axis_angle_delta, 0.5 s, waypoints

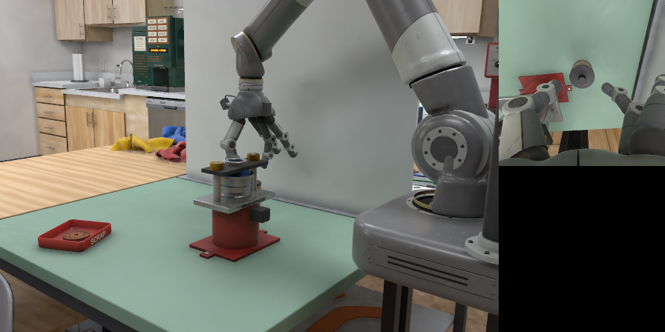R 591 -97 151, 0 0 -100, -11 -99 0, 75, tips 0 -51 176, 30 125 157, 0 48 178, -30 124 157. Camera -218 831 415, 64 -74 -22, -75 -66 1

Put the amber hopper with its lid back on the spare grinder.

position: 0.1 0.0 -5.8; rotation: -0.98 -0.08 -0.20 0.5; gripper: 7.6; thumb: 0.0 0.0 0.0; index: 0.0 0.0 0.0; middle: 0.0 0.0 0.0; ring: 0.0 0.0 0.0
